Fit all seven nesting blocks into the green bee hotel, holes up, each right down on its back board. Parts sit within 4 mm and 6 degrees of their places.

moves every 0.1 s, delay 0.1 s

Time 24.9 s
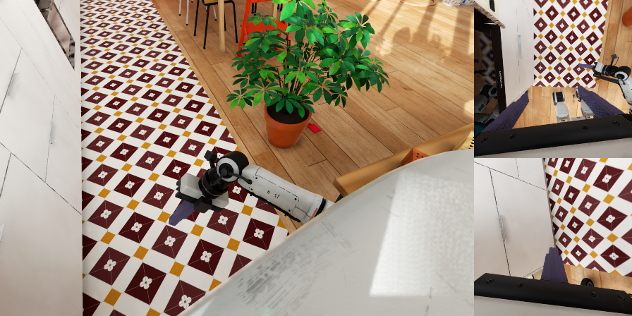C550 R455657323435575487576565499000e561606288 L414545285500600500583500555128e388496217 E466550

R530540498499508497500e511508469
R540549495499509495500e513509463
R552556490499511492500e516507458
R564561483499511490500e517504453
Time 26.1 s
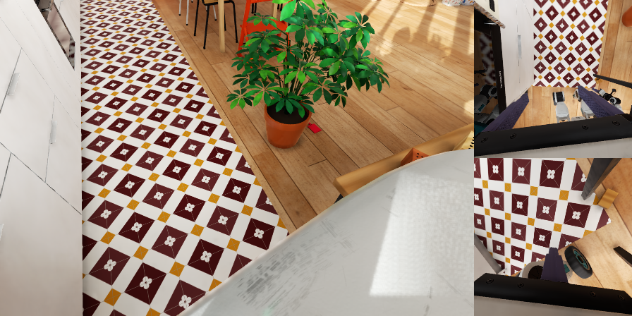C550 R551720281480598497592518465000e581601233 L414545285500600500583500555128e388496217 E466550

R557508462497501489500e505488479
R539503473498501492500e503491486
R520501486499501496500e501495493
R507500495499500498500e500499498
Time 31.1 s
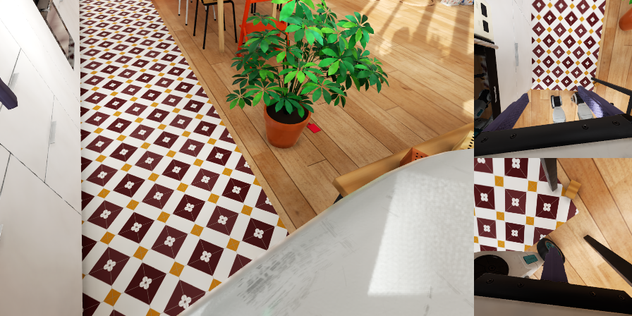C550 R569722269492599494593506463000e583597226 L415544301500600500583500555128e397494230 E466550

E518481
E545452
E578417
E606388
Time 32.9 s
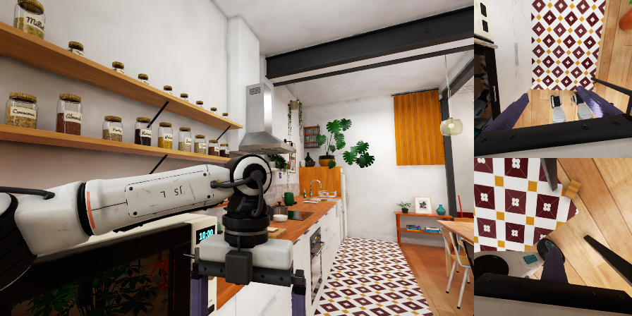C495 R572744195490599503528506404000e546618158 L504566336500600500595500468128e436515308 E518495

L518498486
L522498483
L523497483
L523497483
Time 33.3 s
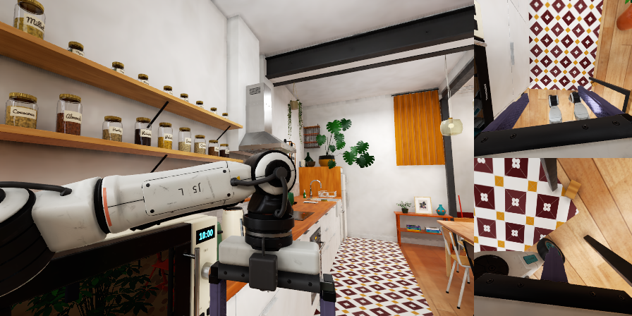C495 R572744195490599503528506404000e546618158 L513565329500600500595500468128e443513307 E518495

L522498483
L522498484
L521497485e517494494
L515498489e512495494
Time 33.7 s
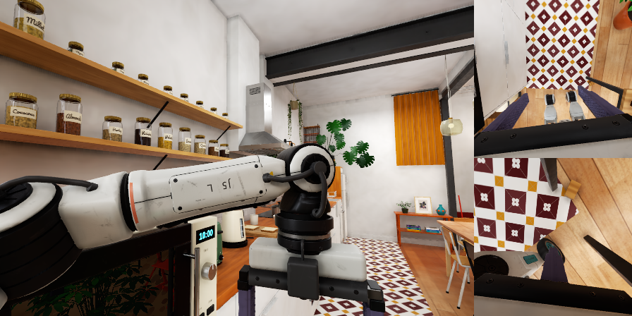C495 R572744195490599503528506404000e546618158 L522564322500600500595500468128e451512305 E518495

L508499493
L503500497
hold
L501500500
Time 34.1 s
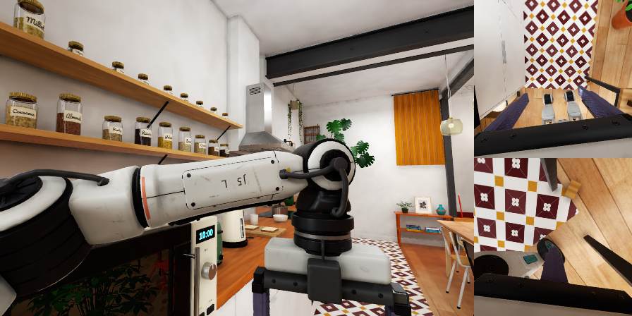C495 R572744195490599503528506404000e546618158 L525563320500600500595500468128e453511304 E518495

hold
E498502
E484517
E459545
E428579
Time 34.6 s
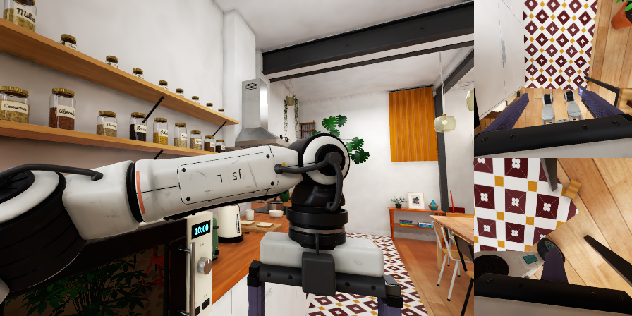C499 R573742200490599502534506406000e550617161 L519562321500600500597500474128e448509301 E514499

E401609
E382630
E375637
E382630
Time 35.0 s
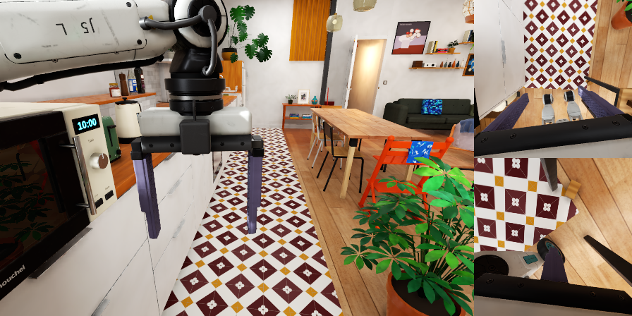C529 R578730236490599498573506432000e575605191 L474550320500600500598500521128e421497270 E488528

E401609
E430576
hold
hold
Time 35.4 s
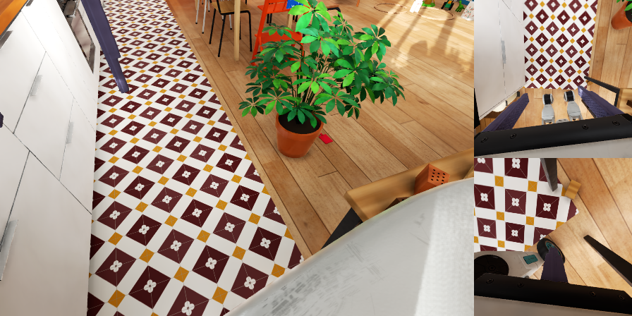C551 R570722267491599494592506461000e583597224 L443541310500600500584500554128e411489244 E467551

hold
hold
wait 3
B503500496
B512500484
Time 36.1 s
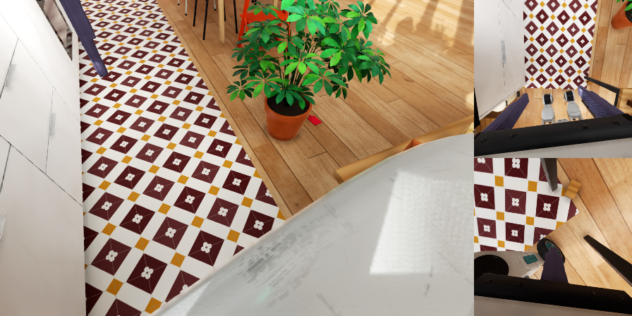C552 R569722269492599494593506463000e582596226 L442541309500600500583500555128e410489243 E466552

B526499467
R500500500 B538498451
B546498441
L501501501 B548498437
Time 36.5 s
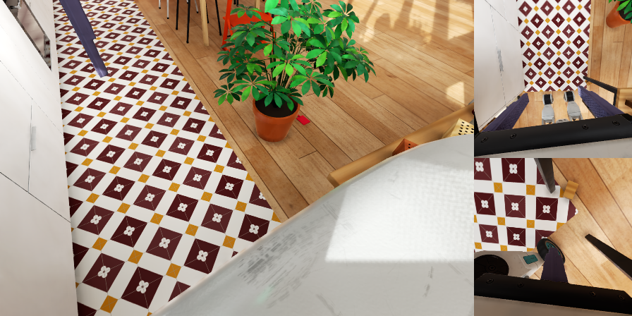C552 R569722269492599494593506463000e581596227 L442541309500600500583500555128e410489247 E466552

B546498441
B538498451
B526498466
B511499484
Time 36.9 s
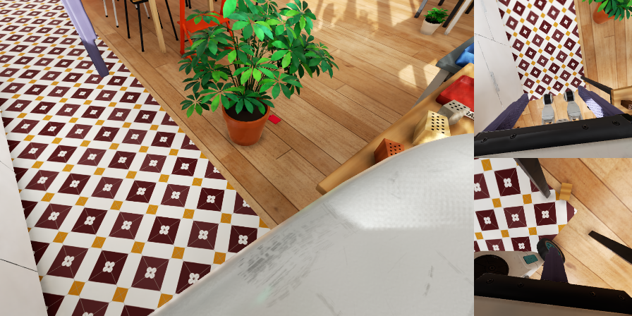C552 R569722269492599494593506463000e583596226 L442541309500600499583500555128e411489244 E466552

R500500500 L500498498
hold
hold
hold
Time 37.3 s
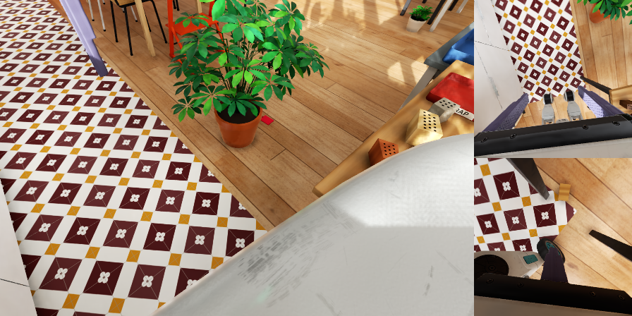C552 R569722269492599494593506463000e583596226 L442541309500600500583500555128e410489243 E466552

hold
hold
R500501500 L500501500
R500503500e500503500 L500503500e500503500
R500507500e500507500 L500507500e500507500
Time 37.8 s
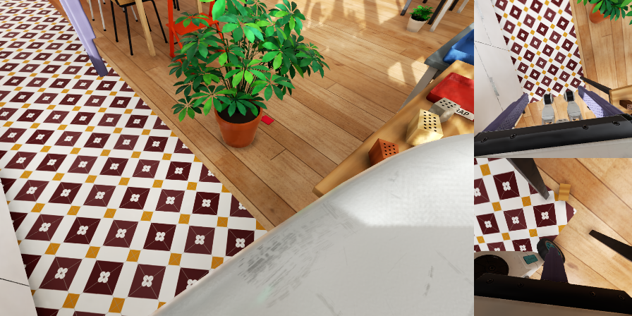C552 R569722269492599494593506463000e583597226 L442541309500600500583500555128e410489242 E466552

R500511500e500511499 L500511500e500511500
R500515500e500515499 L500515500e500515500
R500518500e500519500 L500518500e500519500
R500522500e500521501 L500522500e500521500
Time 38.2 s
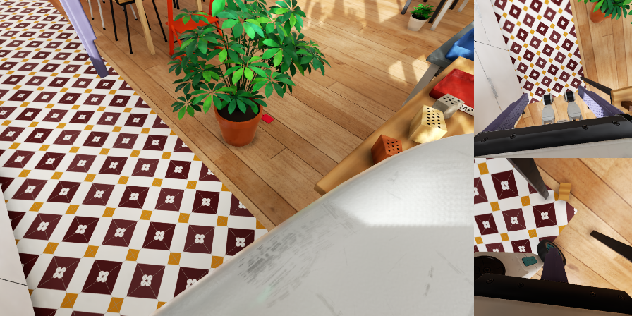C552 R569722269492599494593506463000e583597226 L442541309500600500583500555128e410490243 E466552

R500525500e499523503 L500525500e499522500
R500525500e499523503 L500525500e498522500
R500522500e500521501 L500522500e499521500
R500519500e500520499 L500519500e500520500
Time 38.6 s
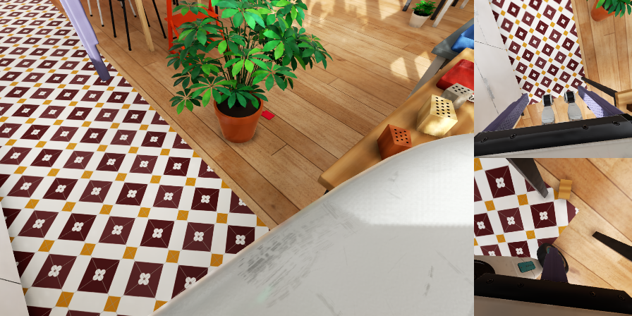C552 R569724269492599494593506463000e582598227 L442543309500600500583500555128e410491243 E466552

R500519500e500520499 L500519500e500520500
R500520500e500520500 L500520500e500520500
R500520500e500520500 L500520500e500520500
R500520500e500520500 L500520500e500520500
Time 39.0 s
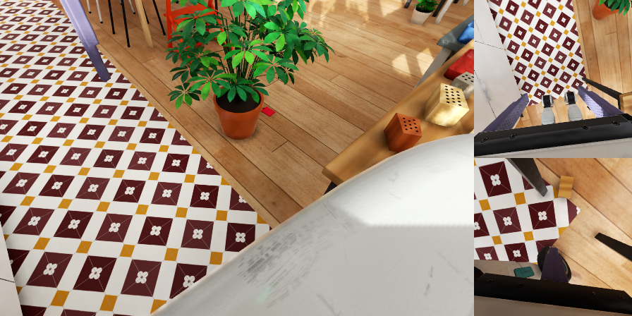C552 R569723269492599494593506463000e582598227 L442543309500600500583500555128e410491243 E466552

R500520500e500520500 L500520500e500520500
R500519500e500519499 L500519500e500520500
R500520500e500520500 L500520500e500520500
R500520500e500520500 L500520500e500520500
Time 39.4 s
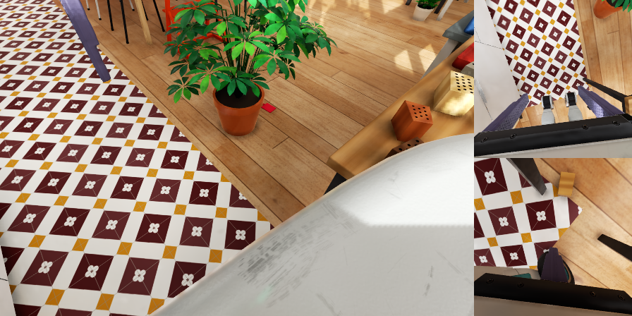C552 R569723269492599494593506463000e582598227 L442543309500600500583500555128e410491243 E466552

R500519500e500520500 L500519500e500520500
R500518500e501519499 L500518500e500519500
R500520500e500520500 L500520500e500520500
R500520500e500520500 L500520500e500520500
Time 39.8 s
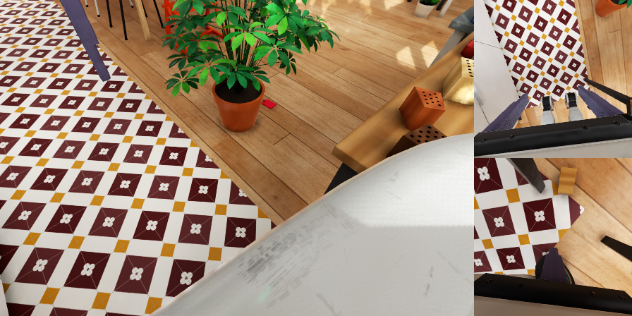C552 R569723269492599494593506463000e582598227 L442543309500600500583500555128e410491243 E466552

R500521500e500520500 L500521500e500520500
R500520500e500520499 L500520500e500520500
R500519500e500520499 L500519500e500520500
R500519500e500520500 L500519500e500520500
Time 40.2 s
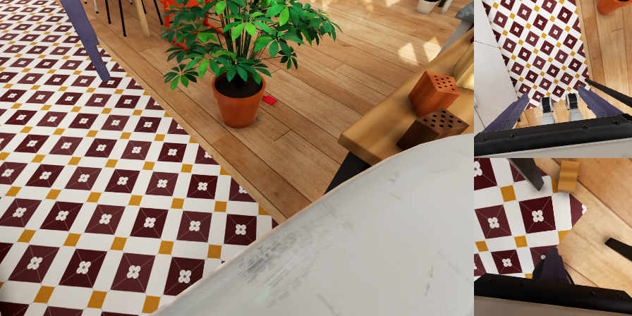C552 R569723269492599494593506463000e582598227 L442543309500600500583500555128e410491243 E466552

R500520500e500520500 L500520500e500519500
R500521500e500520501 L500521500e500520500
R500519500e500520500 L500519500e500520500
R500520500e500520500 L500520500e500520500
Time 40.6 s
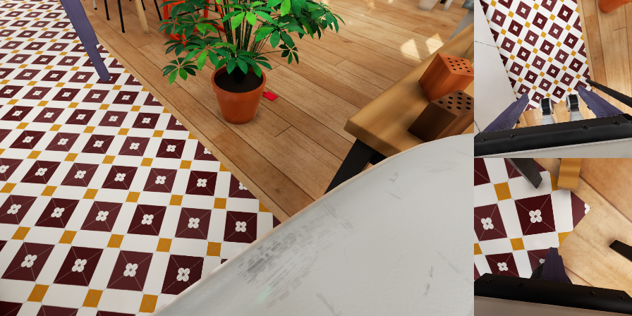C552 R569724269492599494593506463000e582598227 L442543309500600500583500555128e410491243 E466552

R500520500e500520500 L500520500e500520500
R500520500e500520500 L500520500e500520500
R500519500e501519499 L500519500e500519500
R500517500e501518498 L500517500e501518500
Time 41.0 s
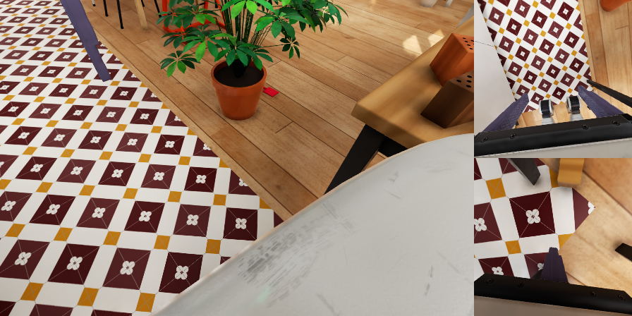C552 R569723269492599494593506463000e582598227 L442543309500600500583500555128e410491243 E466552

R500513500e502516496 L500513500e502517500
R500508500e501511497 L500508500e502512500
R501504499e500505499 L500504500e501505500
R500502500
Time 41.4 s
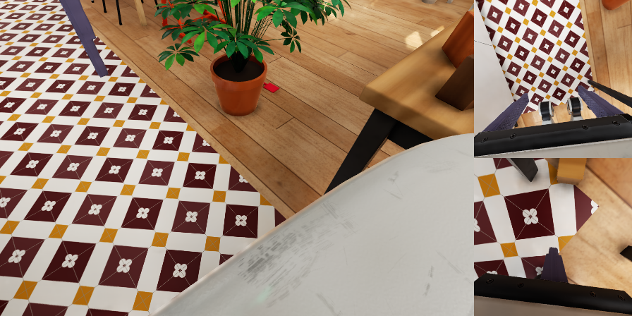C552 R569721269492599494593506463000e583596226 L442541309500600500583500555128e411489243 E466552

hold
hold
hold
R503501504501500499540
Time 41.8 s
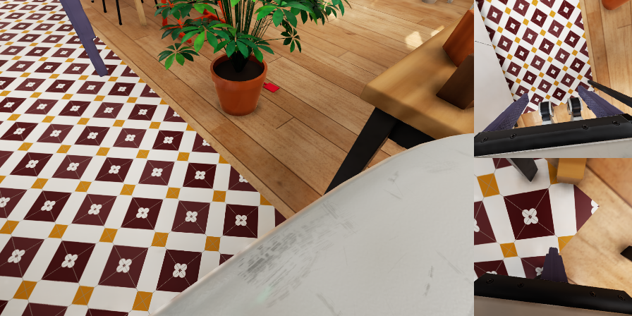C552 R569722269492599494593506463000e583596226 L442541309500600500583500555128e410489243 E466552

R506502510502499499540
R512503519504498498540
R519504527506498496540
R522504532508498496540
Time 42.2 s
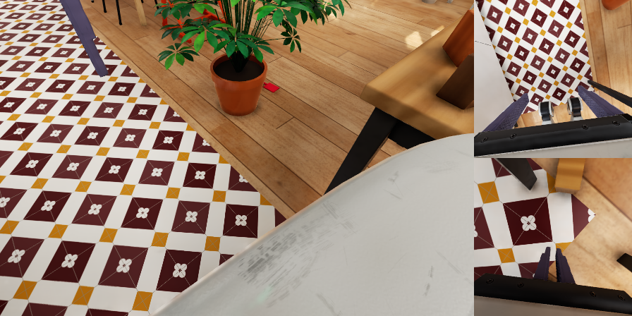C552 R574723277495600500594504466036e584597229 L442541309500600500583500555128e410489243 E466552

R521504533508498496540
R522504532508498495540
R521504532508498495529
R521504532507498496500
